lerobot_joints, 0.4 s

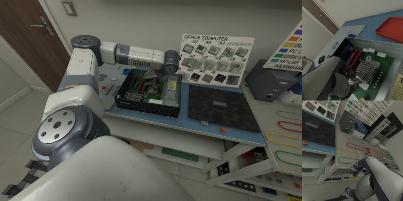R joints 122 78 -104 139 75 -79 63, 422 -270 186, 0 0 -100, 100 0 0, 37, tips 15 20 124, 24 73 125, 6 73 125, -10 40 66, -22 39 60. L joints 98 64 -105 112 68 -111 141, 468 406 73, 0 0 -100, 10 -99 0, 8, tips 14 -31 124, 15 -63 126, 7 -45 62, -10 -43 56, -22 -41 51. Torso joints 595. Base. Head 45 48. Camera 107 56 505, 47 48 -74, 71 -70 0
{"right_j1.pos": 122.4, "right_j2.pos": 78.0, "right_j3.pos": -104.1, "right_j4.pos": 139.1, "right_j5.pos": 75.2, "right_j6.pos": -78.8, "right_j7.pos": 62.6, "right_grip.pos": 39, "right_thumb_x.pos": 14.5, "right_thumb_y.pos": 20.4, "right_thumb_z.pos": 124.0, "right_index_x.pos": 23.9, "right_index_y.pos": 72.6, "right_index_z.pos": 125.2, "right_middle_x.pos": 6.4, "right_middle_y.pos": 72.9, "right_middle_z.pos": 125.1, "right_ring_x.pos": -9.9, "right_ring_y.pos": 40.0, "right_ring_z.pos": 65.9, "right_little_x.pos": -21.6, "right_little_y.pos": 39.0, "right_little_z.pos": 59.6, "left_j1.pos": 98.3, "left_j2.pos": 64.2, "left_j3.pos": -104.8, "left_j4.pos": 112.5, "left_j5.pos": 68.2, "left_j6.pos": -111.4, "left_j7.pos": 140.9, "left_grip.pos": 8, "left_thumb_x.pos": 14.2, "left_thumb_y.pos": -30.8, "left_thumb_z.pos": 124.4, "left_index_x.pos": 15.3, "left_index_y.pos": -62.6, "left_index_z.pos": 125.9, "left_middle_x.pos": 6.9, "left_middle_y.pos": -44.8, "left_middle_z.pos": 62.2, "left_ring_x.pos": -10.0, "left_ring_y.pos": -43.2, "left_ring_z.pos": 55.8, "left_little_x.pos": -21.7, "left_little_y.pos": -41.5, "left_little_z.pos": 50.7, "t1.pos": 595.0, "forward.pos": 0.0, "left.pos": 0.0, "turn_left.pos": 0.0, "pan.pos": 45.2, "tilt.pos": 48.0}

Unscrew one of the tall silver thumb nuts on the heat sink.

{"right_j1.pos": 121.9, "right_j2.pos": 78.1, "right_j3.pos": -104.0, "right_j4.pos": 139.2, "right_j5.pos": 74.9, "right_j6.pos": -78.6, "right_j7.pos": 62.6, "right_grip.pos": 39, "right_thumb_x.pos": 14.6, "right_thumb_y.pos": 20.3, "right_thumb_z.pos": 124.0, "right_index_x.pos": 23.7, "right_index_y.pos": 72.8, "right_index_z.pos": 125.0, "right_middle_x.pos": 6.4, "right_middle_y.pos": 73.1, "right_middle_z.pos": 125.2, "right_ring_x.pos": -10.0, "right_ring_y.pos": 40.2, "right_ring_z.pos": 65.5, "right_little_x.pos": -21.3, "right_little_y.pos": 39.1, "right_little_z.pos": 59.3, "left_j1.pos": 99.5, "left_j2.pos": 81.3, "left_j3.pos": -105.2, "left_j4.pos": 126.1, "left_j5.pos": 51.0, "left_j6.pos": -83.6, "left_j7.pos": 90.3, "left_grip.pos": 14, "left_thumb_x.pos": 15.0, "left_thumb_y.pos": -26.8, "left_thumb_z.pos": 124.4, "left_index_x.pos": 15.4, "left_index_y.pos": -67.2, "left_index_z.pos": 125.9, "left_middle_x.pos": 5.9, "left_middle_y.pos": -43.6, "left_middle_z.pos": 70.7, "left_ring_x.pos": -10.0, "left_ring_y.pos": -40.8, "left_ring_z.pos": 63.1, "left_little_x.pos": -20.8, "left_little_y.pos": -39.3, "left_little_z.pos": 56.9, "t1.pos": 596.7, "forward.pos": -0.2, "left.pos": 0.2, "turn_left.pos": 0.0, "pan.pos": 45.1, "tilt.pos": 48.0}
